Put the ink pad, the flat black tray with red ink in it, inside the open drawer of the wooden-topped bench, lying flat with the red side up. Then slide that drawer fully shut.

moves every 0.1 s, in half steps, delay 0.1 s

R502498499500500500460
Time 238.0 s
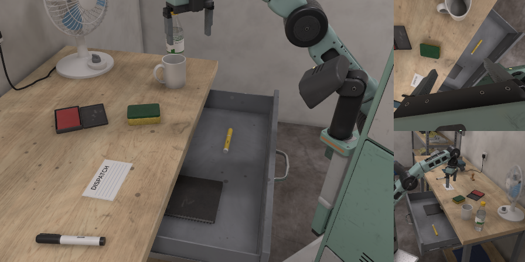C537 R495592480500600500584500554110e568575467

R495504496501496502460
R481512491503492505460
R467522484505484511500
R452532480509476516460
R443538474510472518475
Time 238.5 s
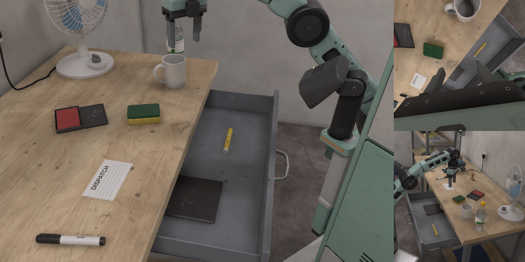C537 R489596478493600503578503562055e569574465

R437542473508472519500
R437542473509470520500
R437542473509470520500
R436540472511470519500
R436542472509470520500
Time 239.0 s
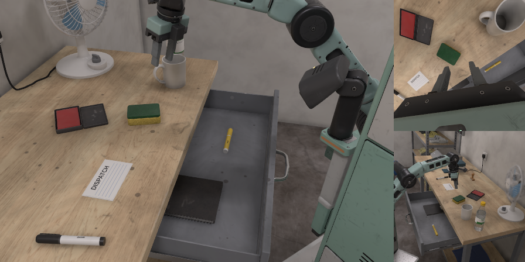C537 R474606472478597507561508579045e569573462

R438542470509470520500
R437542473509470520500
R437542473511470519500
R436540472509470520500
R438540470509470520500
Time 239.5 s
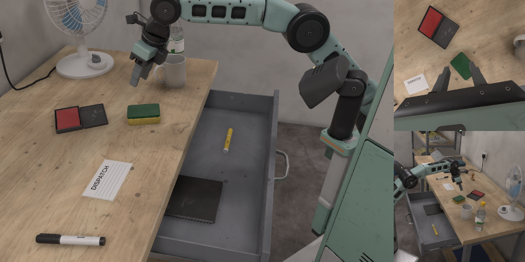C537 R458617465460591507536509593045e566576461

R439540472509470520500
R439540469509470520500
R438542470509470520500
R441538471509470520500
R444534473510472518500
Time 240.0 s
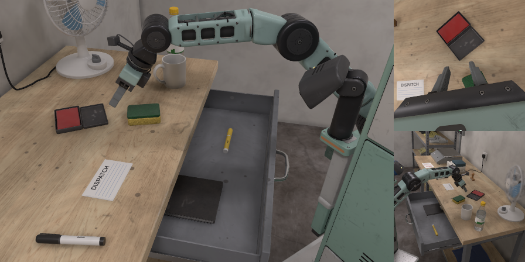C537 R442628458444583501509505600045e561582460

R456528479508478514500
R470520485505486511500
R484508491503492508500
R493502493
hold
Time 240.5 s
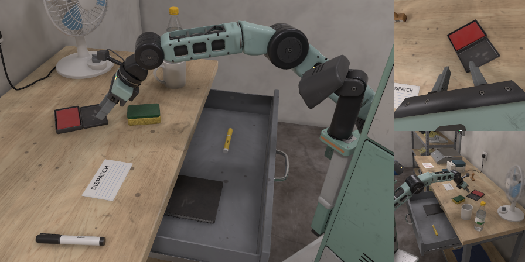C537 R433634453436577496494500600045e556588461

hold
R502498499
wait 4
R502496499
hold
hold
hold
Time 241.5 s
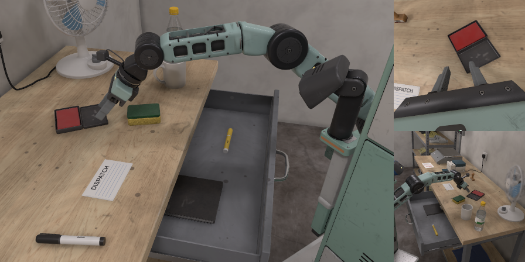C537 R433634453436577496494500600045e556588461

R490514500
R477530499
R470540499
R472536498
R476530497
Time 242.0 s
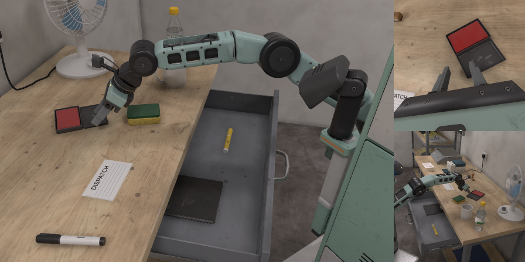C537 R428640453436577496494500600045e552594461

R481522497
R489512498
hold
hold
hold
R502498499500500500460
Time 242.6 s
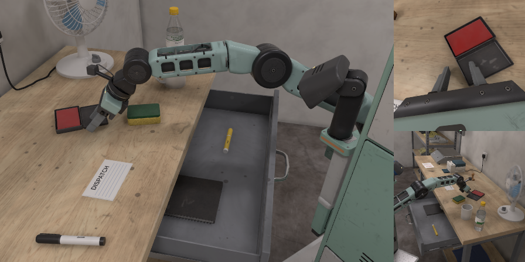C537 R425644453436577496494500600045e548601460

R502498499500500500460
R502498499500500500460
hold
R502498499500500500464
hold
R504490499
R507470500
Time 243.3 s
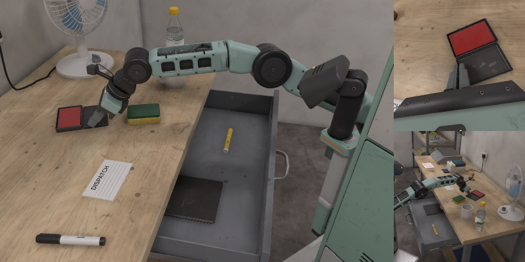C537 R425644453436577496494500600002e548601460

R516444499
R534428496500502500500
R554426497500504500500
R570434495501506502500
R567452495501506502500
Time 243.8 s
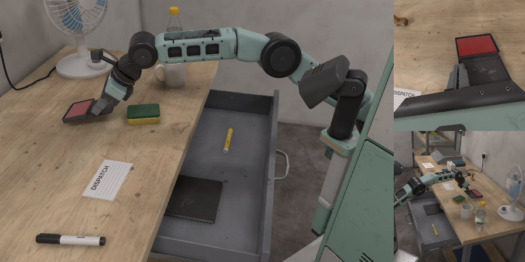C537 R431631453436577497495500600002e554591460

R553468495500504500500
R530484498
R516492499500502500500
R506496498
hold
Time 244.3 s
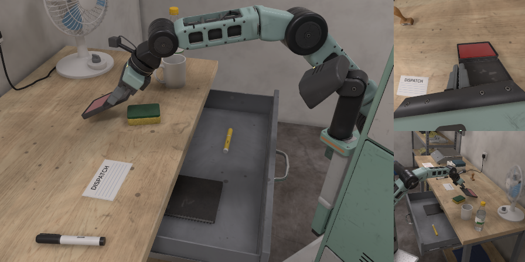C537 R442624452436577499498500600002e565577460

hold
hold
R499500481
R498502462500498500500
R497504443
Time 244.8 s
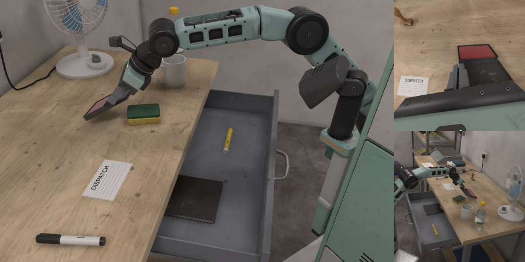C537 R442624450436576499499500600002e565577458

R498504438
R496506432502498499500
R496508432
R502514433501498502500
R510518437500498503500
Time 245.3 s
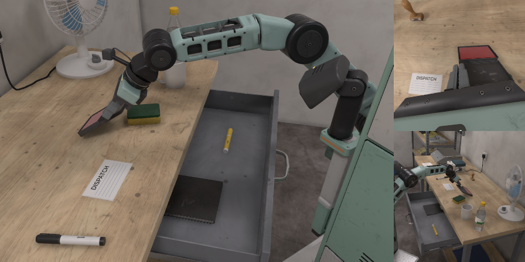C537 R441626436436577498497500600002e563580451

R523530452
R533540467500498500500
R542548480
R542550490
R535544495
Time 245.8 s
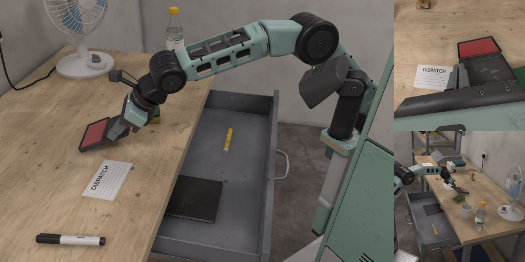C537 R447635425435576498496500600002e567576446

R524536496
R513528498
R507520500
R504510499
R502504499
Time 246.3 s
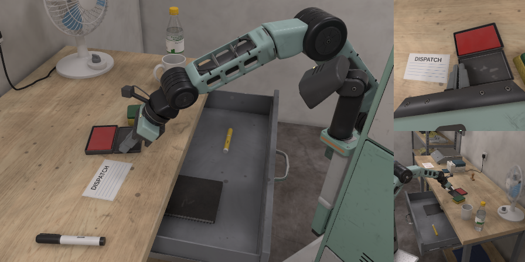C537 R452644424435576497496500600002e569574445

R502502499
hold
hold
R502502499499500498514
hold
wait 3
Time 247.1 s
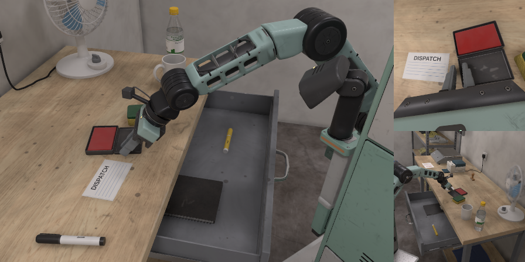C537 R452644424436577497496500600016e569574445

hold
R500498500502500496500
R497496500501500487500
R494496499501500477500
R493500500503500469500
R493502497502498464500
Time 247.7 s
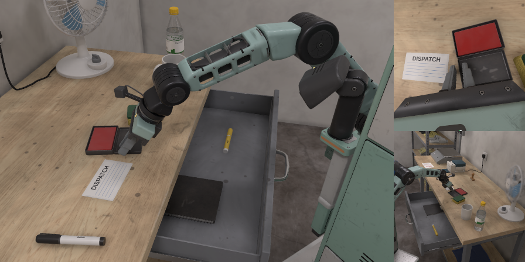C537 R451644424445583498496500600016e566576446

R494502499501500463500
R494502499501500467500
R498506497502500474500
R500506500501500484500
hold
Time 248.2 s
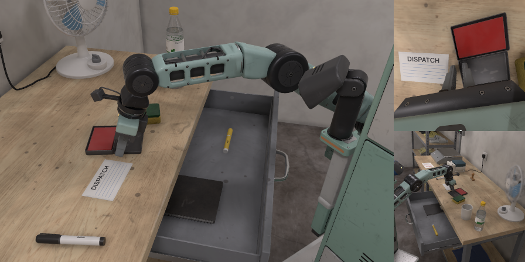C537 R450645424470595499495500600016e552594444

R502500499
hold
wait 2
R500498500500500500484
hold
hold
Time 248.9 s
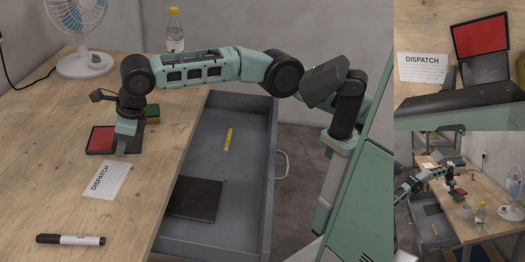C537 R450646424471596499495500600016e550598443

hold
hold
hold
R507488500
R517470500
R533446501
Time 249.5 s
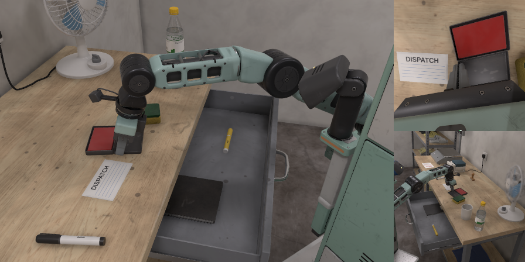C537 R450645424471596499495500600002e550597443

R547426504500502500500
R560420512500506500500
R570426519500510500500
R565442520500510500500
R552458515500508500500
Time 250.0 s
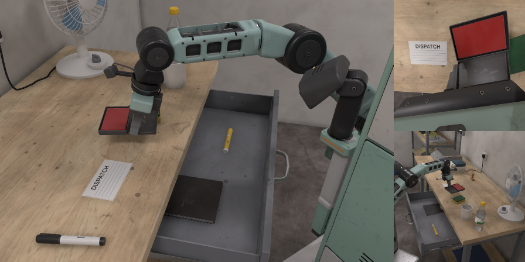C537 R462629426471596500499500600002e562580446

R531478510500506500500
R515488504
R506496501
hold
hold
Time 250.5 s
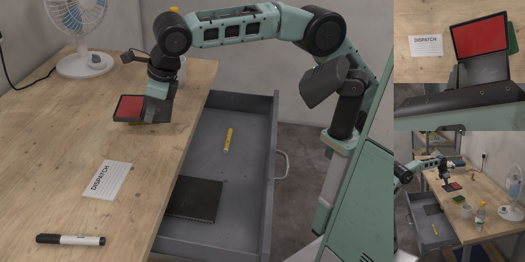C537 R470623429471596501503500600002e570573448

hold
R522500504500504497500
R549504510501506494500
R579506515500510493500
R599510519498512490500
R611510520498514487500
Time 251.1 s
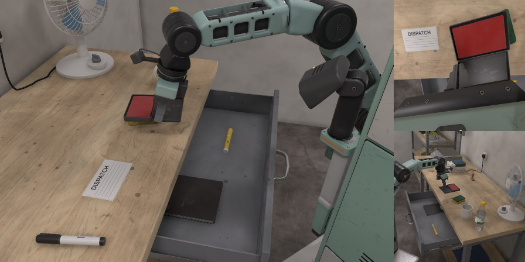C537 R478624431474596502507500600002e577567449

R617512521500514486500
R618512522498514487500
R615516522497514485500
R607534520498514487500
R595554517499512488500
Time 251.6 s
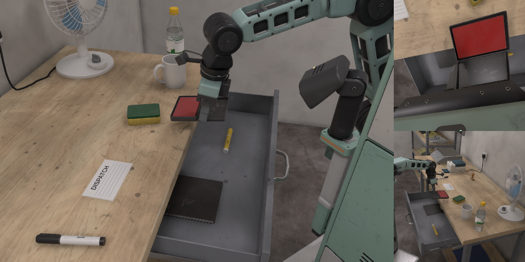C537 R507628436485599502520501598002e598555452

R570580512499508491500
R542598507500506493500
R517610503500504497500
R501612502501500502500
R479608505504500512500
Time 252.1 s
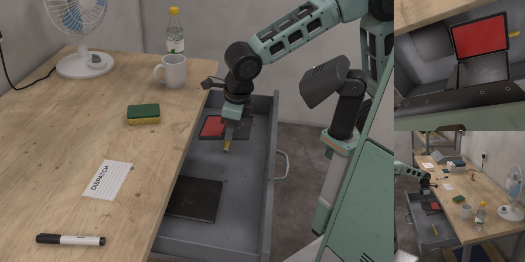C537 R522649440492600502527500596002e602554453

R461602508507500520500
R451596510507500524500
R448584510507500527500
R461566508505500521500
R481548504
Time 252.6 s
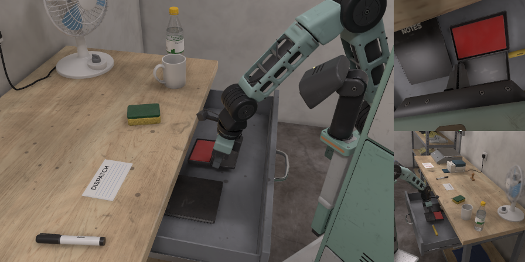C537 R513675442477597506527500596002e588560451

R492532503
R498524501501500502500
hold
R502504499
hold
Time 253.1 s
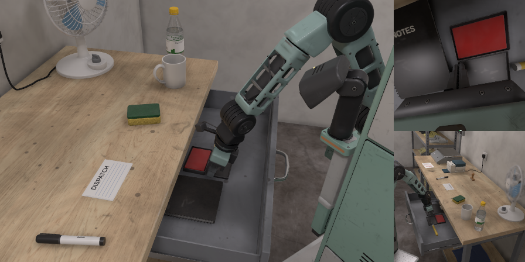C537 R511684442472596507527500596002e582563448

hold
R500502500500500500512
hold
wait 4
R500492500
R500476500
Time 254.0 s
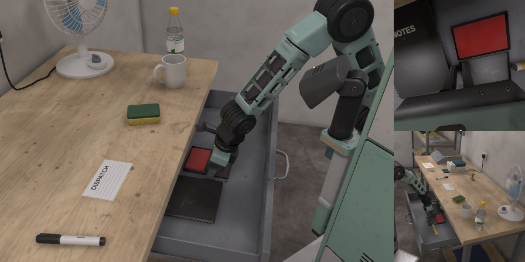C537 R511684442472596507526500596014e582563448

R504452499500500497500
R513430498499498496500
R522416497499498491500
R532412497497496485500
R538414495496496483500
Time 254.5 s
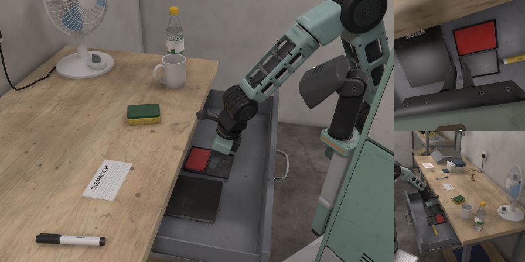C537 R513671442475597507526500597014e591559451

R538420495496496483500
R532434497497496485500
R520454498498498490500
R513472498498498494500
hold
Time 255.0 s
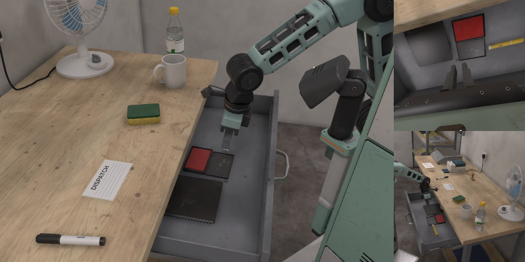C537 R521653441487599503523500597014e602554454

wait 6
R500500500
hold
hold
hold
R519500499503500498486
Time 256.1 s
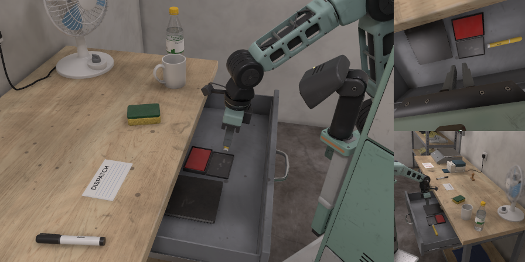C537 R522652441488599503522500598014e603554454

R542500497505500494500
R568498496509500489500
R588498497512500486500
R603498497514500485500
R615500497516502484500
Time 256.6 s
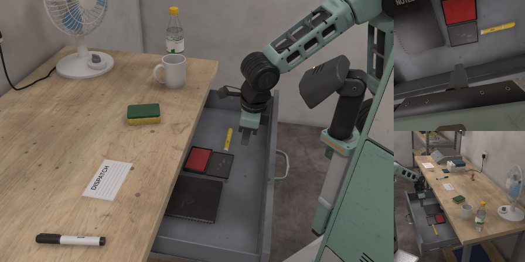C537 R537652441495599510522491597000e610552453

R620500497516500481500
R621502496516500481500
R612516492516500484500
R599536492515500487500
R577560492511500492500
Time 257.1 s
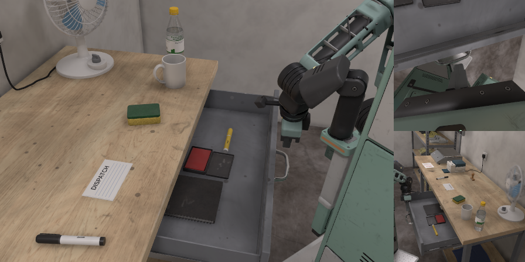C537 R566654440509597524520475595000e626549452

R555576491509502496500
R538582491507502500500
R523578491506500501500
R504560495
R484536501501500502500
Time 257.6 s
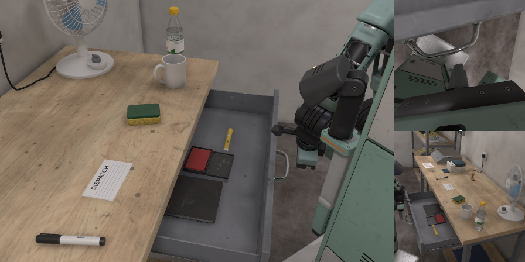C537 R577673438511595531520468593000e617550449

R472516505
R466504507501500502500
R460500509502500506500
R454500510502500513500
R439502514503500522500
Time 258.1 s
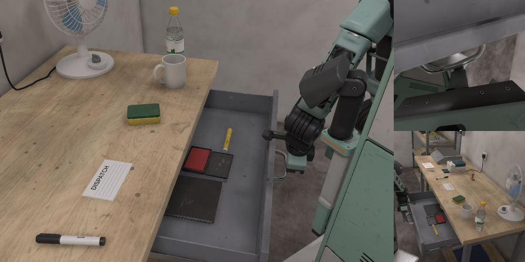C537 R570677440508594532521467592000e608552448

R430504515504500527500
R424504517505500531500
R422502518505498531500
R424502517505498531500
R422502518506500533500
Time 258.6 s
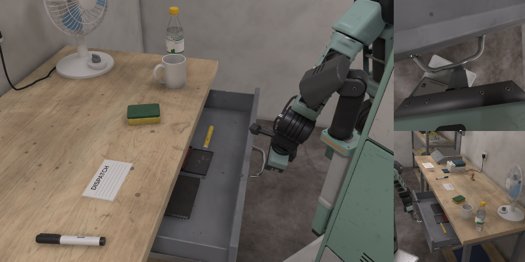C537 R552677444485592535528470591000e604554447

R424502517506500533500
R421500516505498531500
R423500515505498531500e472512478
R421498516506498533500
R424500517506498533500
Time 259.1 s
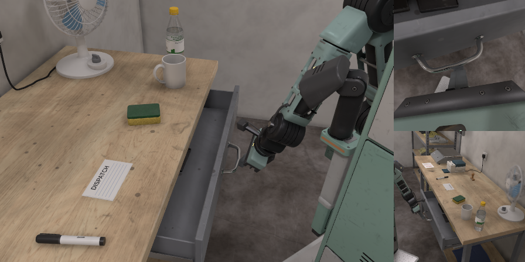C537 R532678449460583539535475590000e597556444

R422498518506498533500
R422498518505498531500
R421498516505498531500
R421498516505498531500
R421498516506498530500
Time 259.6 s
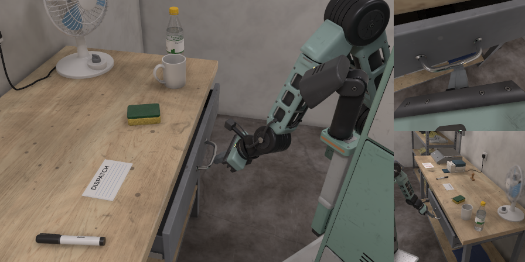C537 R512678453438567541540481590000e587562440

R425498516505500521500
R433498515501500509500
R448498512
R460496509
R470496506
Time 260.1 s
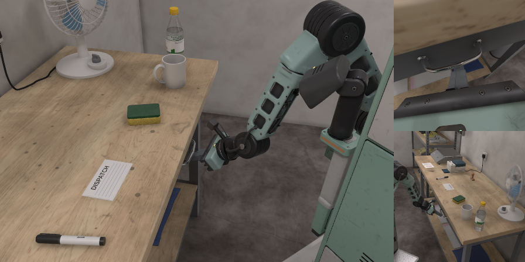C537 R495678457431558542542484590000e576569440

R478500503
R482498503
hold
hold
hold
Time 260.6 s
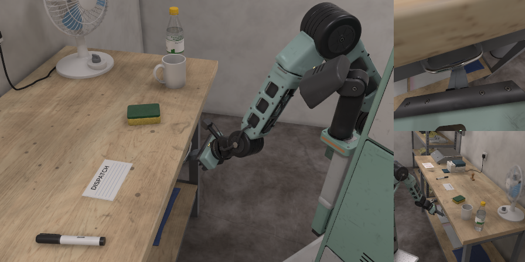C537 R493679457431559542542484590000e574570441

hold
R509488499501500502540
R530484494500498500540
R562474484497498492540e552464498
R584470478493496483540e576452500
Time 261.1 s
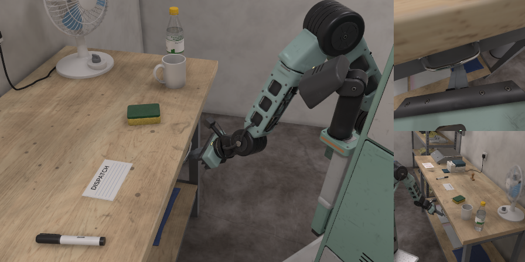C537 R496677457431559542541484590012e576569441

R584468478490496475540
R578470482488496469540
R568470482487496468540
R561472482488496469530
R546478485491496477500
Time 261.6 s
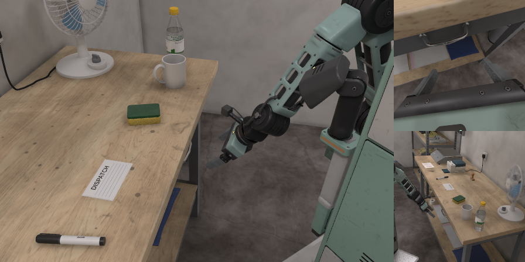C537 R515669452445577534534484593110e596557444

R532484490493498483500
R518494495
hold
R502500499
hold
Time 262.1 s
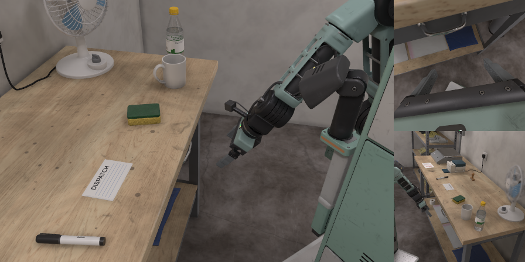C537 R521666450453583530532484594110e604554447

hold
hold
hold
hold
hold
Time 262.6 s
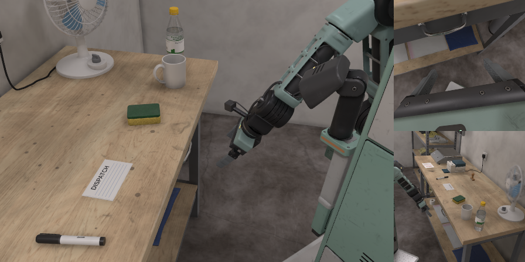C537 R521666450453583530532484594110e604554447

hold
